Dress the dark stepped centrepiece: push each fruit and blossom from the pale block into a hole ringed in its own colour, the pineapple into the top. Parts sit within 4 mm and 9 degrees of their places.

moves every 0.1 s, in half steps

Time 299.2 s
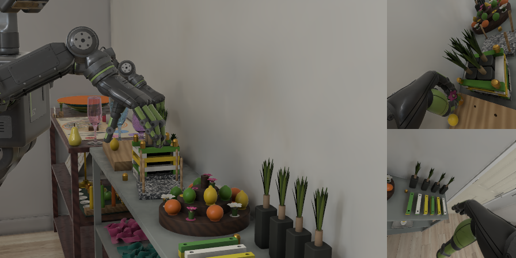C511 R469565554499600500596501474096t515488623i521606624m504606625r487607622l472604602e380547538 L470595797514599506415509552011t516468624i523440625m506444625r490460561l479461555e370547806

L493390468500516500500t501487496m500506497l500499498
L493392460498516500500t501487496i499507498m500507497r500499497l500499498
L493398450498514502500l500499498
L493404440500514502500l500499498
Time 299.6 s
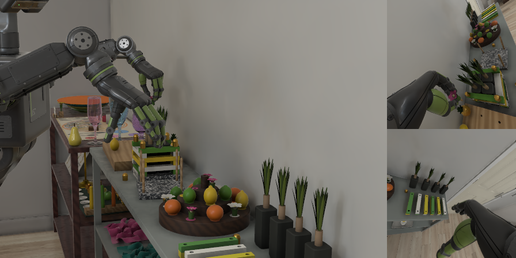C511 R469565554499600500596501474096t515488623i521606624m504606625r487607622l472604602e380547538 L468572788515599504421509561010t515467624i524440625m506445625r490459557l479460552e372547806

L497420422500514500500r499499499
L504438408500514500500
L510466396500514500500t501490497i499506498m500506497r499499499l500499499
L516490392498514500500t500492498i499505499m500505498r500499499
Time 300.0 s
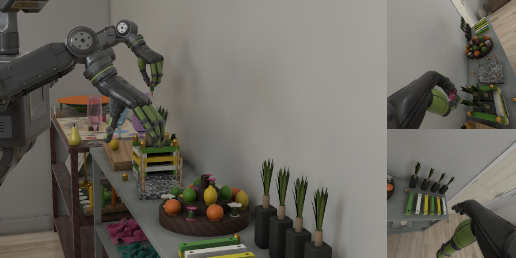C511 R469565554499600500596501474096t515488623i521606624m504606625r487607622l472604602e380547538 L469559769515599504428508569010t515467624i524440625m506445625r490458556l478459551e382546806

L522508390498516500500
L524516392500516500500
L526520392500514500500i499505498r500499500
L528522390498514500500
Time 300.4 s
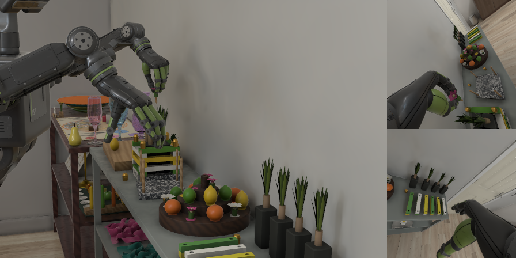C511 R470565554499600500596501474096t515488623i521606624m504606625r487607622l472604602e380547538 L474562746515599502436508576010t515468624i524440626m506445625r490457556l478458551e397546804

L528522392498514500500e580496473
L528522394500514500500e583490467
L530520396500514498500t501491497
L532520395498514498500
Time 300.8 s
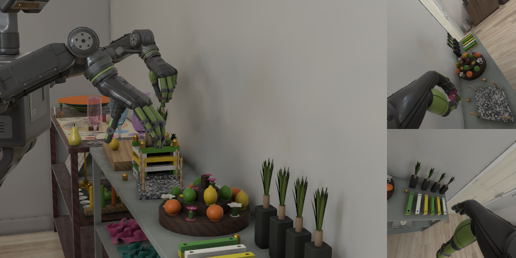C511 R470565554499600500596501474096t515488623i521606624m504606625r487607622l472604602e381547538 L481567723515599500444508583010t515467624i524440625m506445625r490457556l478458550e416545797

L530520394498514500500t501490497m499506497
L530520394500514500500t500492498m499505498
L530520396500512498500t500491497m500505497
L530520396498512498500t500489497i499506498m500506497
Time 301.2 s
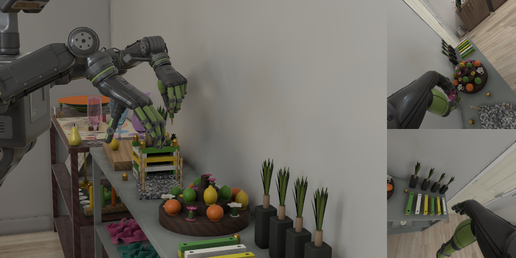C511 R470565554499600500596501474096t515488623i521606624m504606625r487607622l472604602e380547538 L489572700514599499453508588010t515467624i524440625m506445625r490457556l478458550e434546784

L532522397498514498500t501488497e567502423
L532524397498514498500t501487496m499507497
L532528399500514498500
L530532402500514500500i498507498m500507496
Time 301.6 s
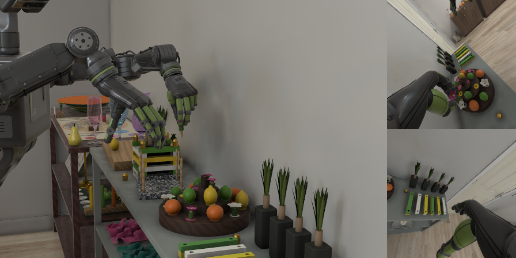C511 R470565554499600500596501474096t515488623i521606624m504606625r487607622l472604602e380547538 L495577679514599497461509592009t515467624i524440625m506445625r490457556l478458550e448547766

L530536404500514498500
L530542408498512498500e534520413
L525554416498512498500e525526418
L521558432498512498500e517528430
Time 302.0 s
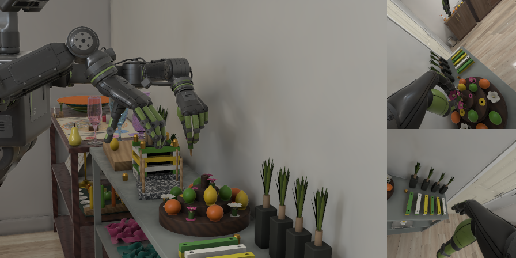C511 R470565554499600500596501474096t515488623i521606624m504606625r487607622l472604602e380546538 L502586658514599496470508595009t516467624i524440625m506445625r490457556l478458550e456552748

L513560458
L508552480
L502540496t500490497i499506498m499506497
L498528502500502500500t499493498i499505498m499505498
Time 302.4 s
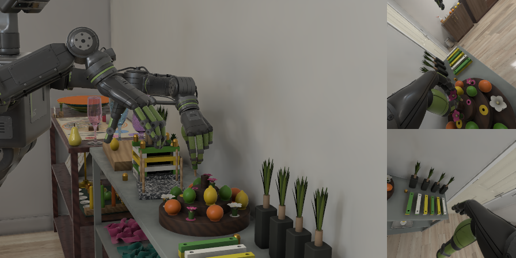C511 R470565554499600500596501474096t515488623i521606624m504606625r487607622l472604602e380547538 L506599650514599495474508596010t516467624i524440625m506445625r490457556l478458550e457558741

L498516502
L498508502
L498502502t500492498
hold
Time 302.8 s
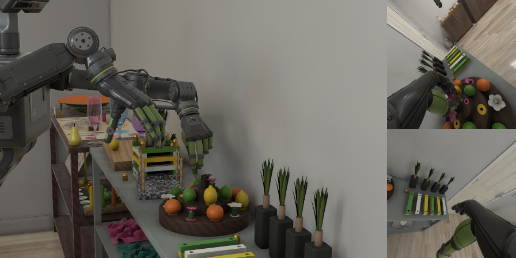C511 R470565554499600500596501474096t515488623i521606624m504606625r487607622l472604602e380547538 L505602650514599495475508597010t515467624i523440625m506445625r490457556l478458550e457559741

hold
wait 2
L498498504
L496498506
hold
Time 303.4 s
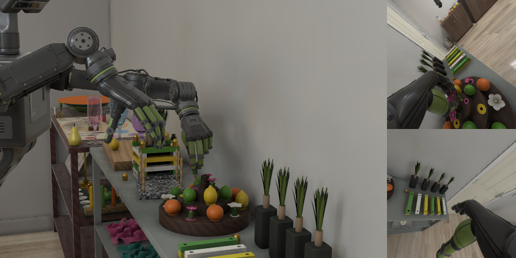C511 R470565554499600500596501474096t515488623i521606624m504606625r487607622l472604602e380547538 L505602650514599495475508597010t515467624i523440625m506445625r490457556l478458550e457559741

hold
hold
L498500502498500500500
L500504502498500504500
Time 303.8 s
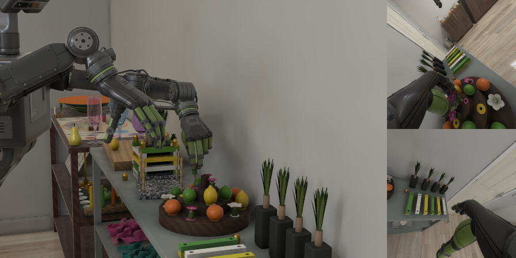C511 R470565554499600500596501474096t515488623i521606624m504606625r487607622l472604602e380547538 L505602650513599494475509596010t515467624i523440625m506445625r490457556l478458550e457560741

L500506502498500506500
L498508502
L498508502500500502500
L498508502500500502500
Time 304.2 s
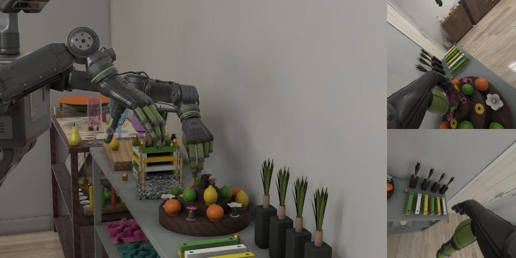C511 R470565554499600500596501474096t515488623i521606624m504606625r487607622l472604602e380547538 L505604650510599494475508596010t515467624i523440625m506445625r490457556l478458550e456561741

L498508502
L498510502
L498510502
L498510502
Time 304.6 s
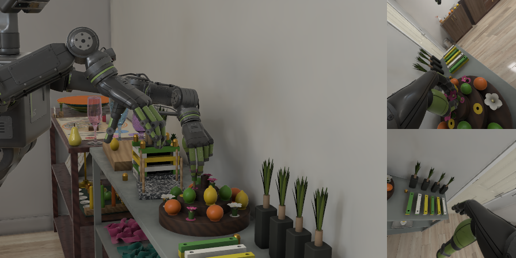C511 R470565554499600500596501474096t515488623i521606624m504606625r487607622l472604602e380547538 L505607650510599494475508596010t515467624i523440625m506445625r490457556l478458550e456563740

L500508504
L500508504
L500508504
L498510502
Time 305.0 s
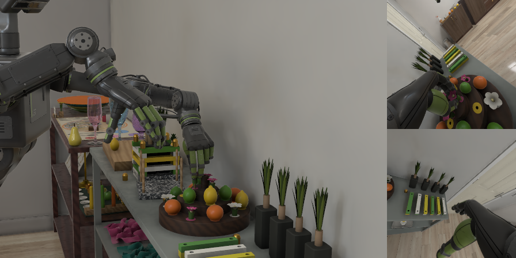C511 R470565554499600500596501474096t515488623i521606624m504606625r487607622l472604602e380547538 L506609650510599494475509596010t515467624i523440625m506445625r490457556l478458550e456564740

L498512502
L498512504t500491498
L498510504t500492498i500504499
L498510502
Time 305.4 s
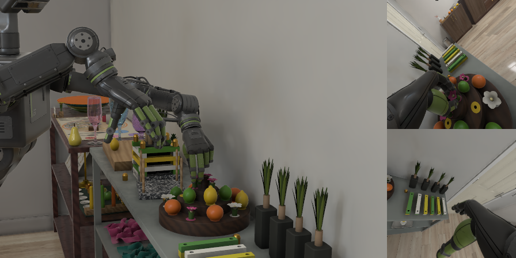C511 R470565554499600500596501474096t515488623i521606624m504606625r487607622l472604602e380547538 L506612650510599494475509596010t515467624i524440625m506445625r490457556l478458550e456565740

L498510502
L498510502t500490497i499505498m500505497
L498508504t500492498i499504499
Lt500490497i499505499
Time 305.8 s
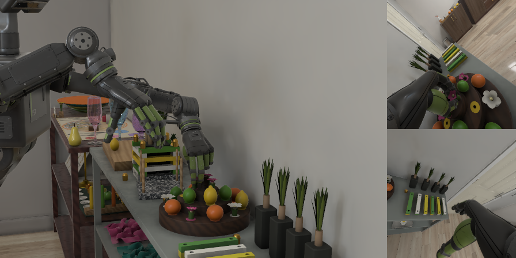C511 R470565554499600500596501474096t515488623i521606624m504606625r487607622l472604602e380547538 L506613650510599494475509596010t515467624i524440625m506445624r490457556l478458550e456566740

Lt501489496m500506497
L498506502t501488496i498507498m500507497
hold
Lt500494499i499504499m500503499
L498502502500498500500t500500501i501500500m499500500
Lt500502500i501498500m500497500
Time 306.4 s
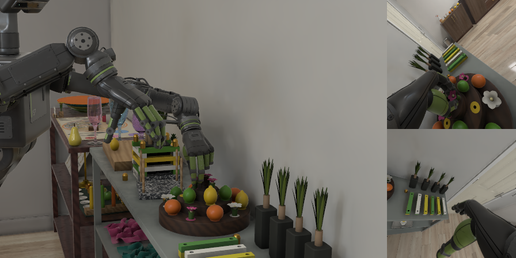C511 R470565554499600500596501474096t515488623i521606624m504606625r487607622l472604602e380547538 L506613650510599494474509596011t514468624i524440625m505445624r490457556l478458550e456566740

L498500504t500504500i500495500m500495500
Lt500510500i500489500m500485501r500501502l500501501
L496498502t500512500i499487500m500480501r500500504l501503503
L496492500t501508500i499491500m500486500r500501505l500502504
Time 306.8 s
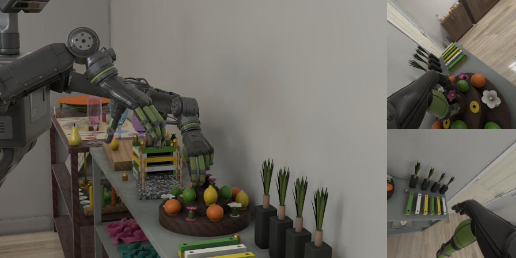C511 R470565554499600500596501474096t515488623i521606624m504606625r487607622l472604602e380547538 L506613650510599494474509596036t514478624i524428625m506428625r490457559l478460552e455566740

L498482502i499497500m501495500r500503505l501501506
L498470502r500503504
L498458502r500502503l501500504
L498446508500498500500m500501500r500500502l500500502e506464506
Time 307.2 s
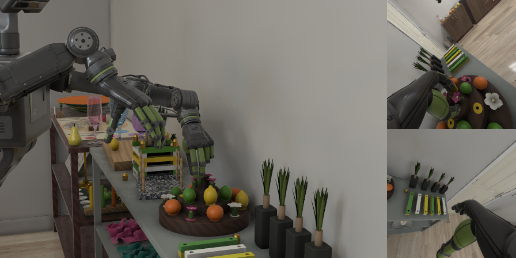C511 R470565554499600500596501474096t515488623i521606624m504606625r487607622l472604602e380547538 L506606650510599494474509596039t515480624i523427625m507426625r490460564l479460558e456564741

L496436522500496498500r500500502
L489430544500494498500l500500501
L483430570500490498500r500500502
L480436588500488496500
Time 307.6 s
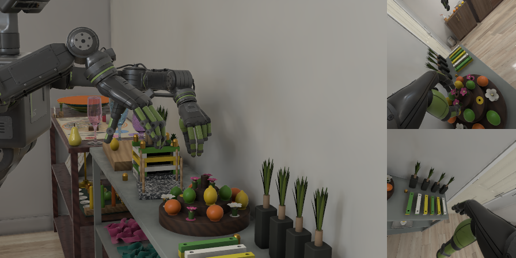C511 R470565554499600500596501474096t515488623i521606624m504606625r487607622l472604602e380547538 L504594659512599494470509595039t515480624i523427625m506427625r490460565l478461559e455556750

L478448598500488496500
L478454602500488498500
L476462604500488498500e455480585
L476466604500490496500
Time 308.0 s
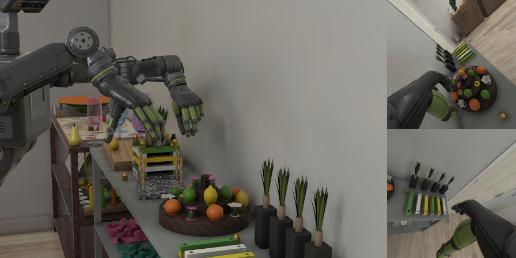C511 R470565554499600500596501474096t515488623i521606624m504606625r487607622l472604602e380547538 L499584680515599495461510592039t515480624i523427625m506427625r490460566l479460559e446551769

L476468606500490496500
L476472608500488498500
L478474610500488498500
L478476608500490498500
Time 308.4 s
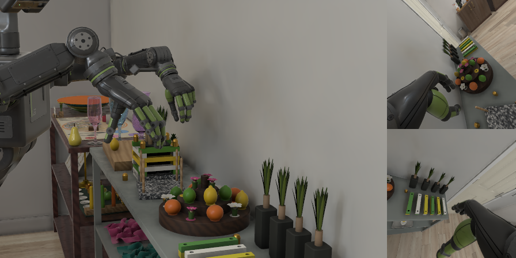C511 R470565554499600500596501474096t515488623i521606624m504606625r487607622l472604602e380547538 L494578706519598497453512587039t515480624i523427625m506427625r490460566l479460559e432550786

L478476608500490498500
L476478608500490498500e425490553
L476480608500490498500e423490547
L478480608502490496500e421494541
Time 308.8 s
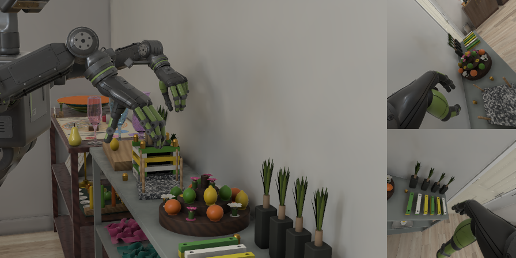C511 R470565554499600500596501474096t515488623i521606624m504606625r487607622l472604602e380547538 L489573729522598498447513584039t515480624i523427625m506427625r490460566l479460559e415548797

L480480608502490496500e421494533
L480482608500490498500
L480482610500490498500
L482484610500490498500
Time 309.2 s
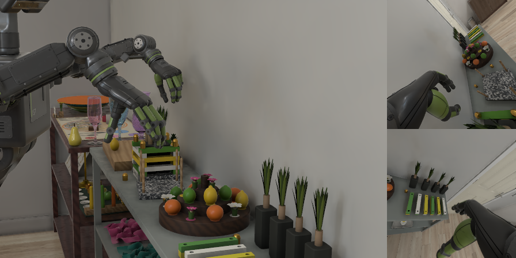C511 R470565554499600500596501474096t515488623i521606624m504606625r487607622l472604602e380547538 L485570752524597500441514580039t515480624i523427625m506427625r490460566l479460559e399547804

L484486610500490498500
L486492608500492498500
L490502608502492498500
L496520608502490496500
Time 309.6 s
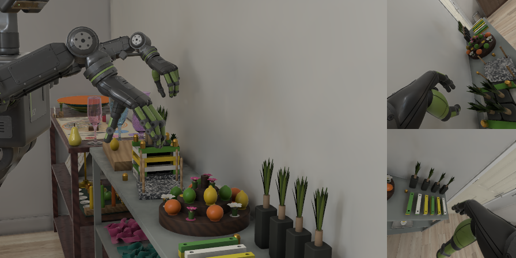C511 R470565554499600500596501474096t515488623i521606624m504606625r487607622l472604602e380547538 L482569775526597502436516576039t515480624i523427625m506427625r490460566l479460559e388547806

L500540600500490496500
L500552596500492498500
L500558592500492498500
L498560590502492498500
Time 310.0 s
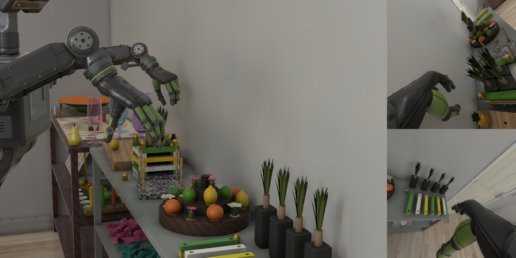C511 R470565554499600500596501474096t515488623i521606624m504606625r487607622l472604602e380547538 L483579794527596503433517572039t515480624i523427625m506427625r490460566l479460559e382547806

L496564590502492498500
L497568584500492496500
L497574580500492496500
L497576570502492498500
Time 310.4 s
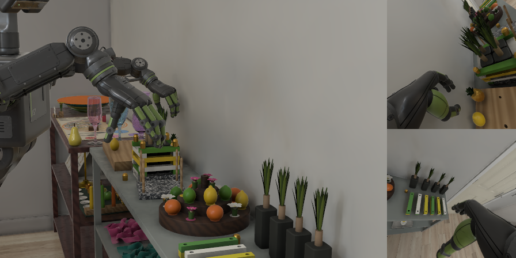C511 R470565554499600500596501474096t515488623i521606624m504606625r487607622l472604602e380547538 L482596814529596505428519567039t515480624i523427625m506427625r490460566l479460559e383547806

L495580558502494498500
L495572542502496498500
L498562524
L498548510502498500500
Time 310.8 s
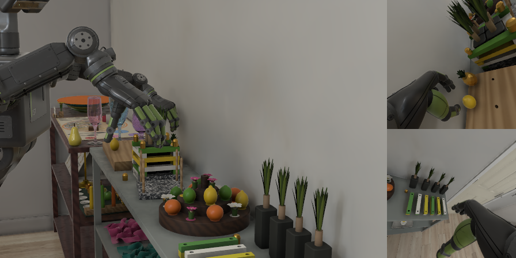C511 R470565554499600500596501474096t515488623i521606624m504606625r487607622l472604602e380547538 L482611822530595506427519566039t515480624i523427625m506427625r490460566l479460559e388550806

L498534500500498500500
L498520500
L498512498
L498506498
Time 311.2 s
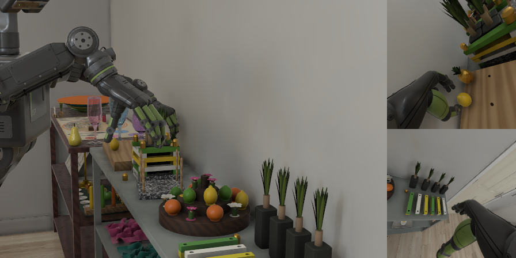C511 R470565554499600500596501474096t515488623i521606624m504606625r487607622l472604602e380547538 L482616823530595506426519565039t515480624i523427625m506427625r490460566l479460559e389551805

hold
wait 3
L500498498
L500498496
hold
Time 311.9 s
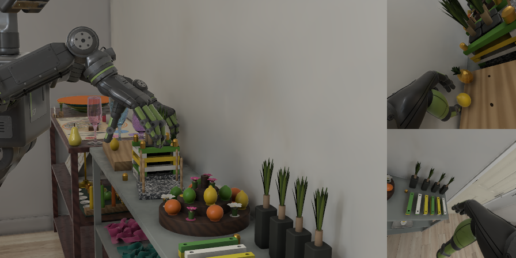C511 R470565554499600500596501474096t515488623i521606624m504606625r487607622l472604602e380547538 L482616822530595506426519565039t515480624i523427625m506427625r490460566l479460559e389551805

hold
hold
L500508498t500503500i500496500m500496500
L500518496
L500530496m500497500
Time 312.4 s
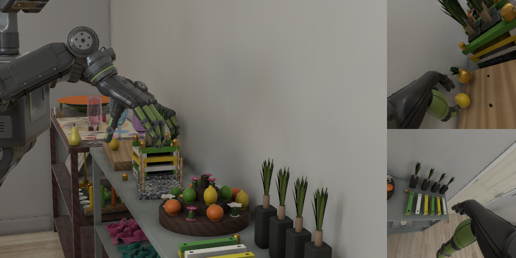C511 R470565554499600500596501474096t515488623i521606624m504606625r487607622l472604602e380547538 L482618822530595506426519565043t515482624i523424625m506424625r490460566l479460559e390552805

L498534500
L498528500
L500518498
L498510500
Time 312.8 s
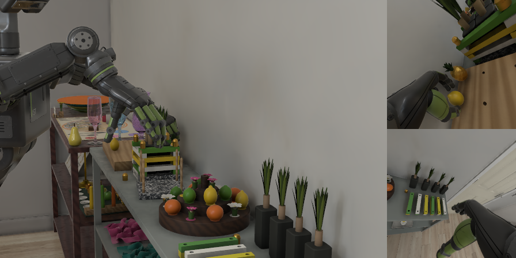C511 R470565554499600500596501474096t515488623i521606624m504606625r487607622l472604602e380547538 L482625822530595506426519565045t515483624i523423625m506423625r490460566l479460559e392554805

L498504500
hold
hold
hold
L498498498500502500500t500488500i500512500m500512500
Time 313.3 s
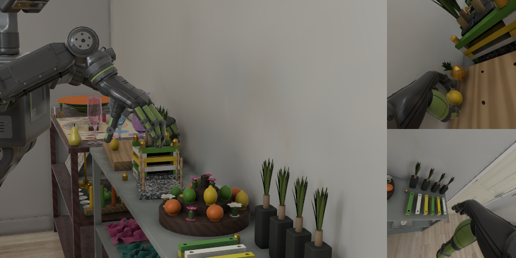C511 R470565554499600500596501474096t515488623i521606624m504606625r487607622l472604602e380547538 L482626822530595506426519565045t515483624i523423625m506423625r490460566l479460559e393554805

hold
Lt500496500i500505500m500505500
Lt501489498i500502499m500503498r500499499l500500499
Lt503473491i499509496m499510495r500500497l500500498
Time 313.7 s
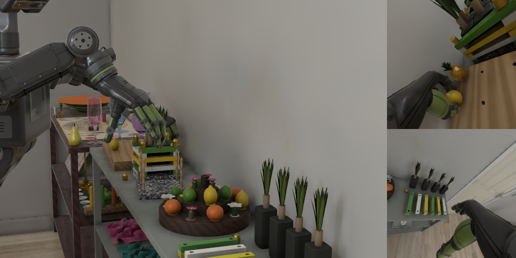C511 R470565554499600500596501474096t515488623i521606624m504606625r487607622l472604602e380547538 L482626822530595506427519566031t515476624i524430625m507430625r490460566l478460559e393554805

Lt504460483i498517494m499517492l501500497
Li498517494m499518492r500500497
L500496498t503465486i498518495m500519493r500500497l501499498
L502488498t502473491i498514497m500515495r500500497l501500498
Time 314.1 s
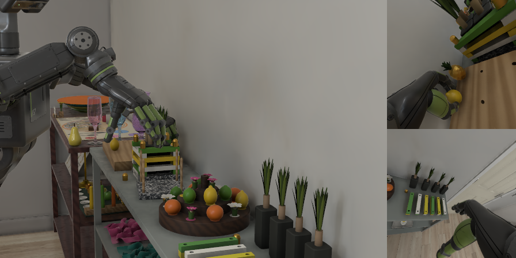C511 R470565555499600500596501474096t515488623i521606624m504606625r487607622l472604602e381547538 L482626822530595506427519566028t515473624i524431625m506430625r490460562l479460556e393554805

L502478498t502474491i498513497r500500497l500500498
L500466498t502475492i498511497m499513495r500500497l500500498
L500454498t503474491i498512497m499514495l500500498
L500438492500502498500t503473491r500499497l500499498
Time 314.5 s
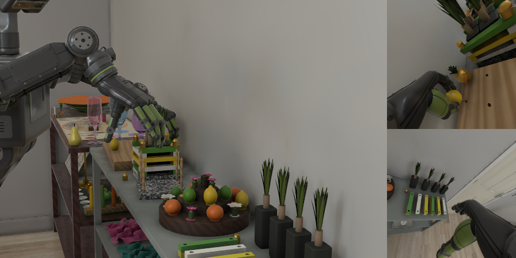C511 R470565554499600500596501474096t515488623i521606624m504606625r487607622l472604602e380547538 L482618821530595506427519566028t515474624i524432625m506430625r490460559l479460553e391552805

L500426482500504500500t502476492i498511497m500513495l500499498
L501414468500504500500t502481495i498509498m500511497
L501406454500506500500r499499499l500499499
L501404446500508500500t502480494l500499499
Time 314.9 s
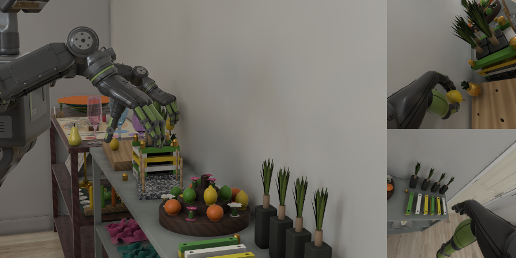C511 R470565554499600500596501474096t515488623i521606624m504606625r487607622l472604602e380547538 L483600814530595505430519569029t516475624i524432625m506431625r490459557l478459551e385548806

L501406440500510500500m500510496r500498499
L499410436498512500500
L499414434498512500500t501478494m500511496
L497412432500512500500t501477493i499510497
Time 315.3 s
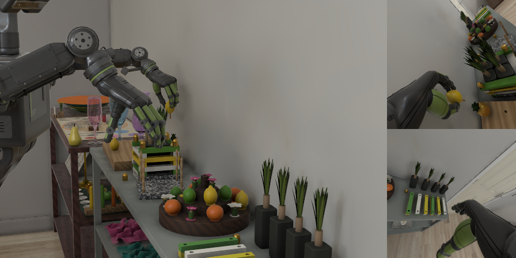C511 R470565554499600500596501474096t515488623i521606624m504606625r487607622l472604602e381547538 L483581800530595502435519574029t516475624i524431625m507430625r490457556l478458551e382546806

L495414432500512500500r499499500
L491414432498514500500
L489416430498514500500
L487426424500514500500
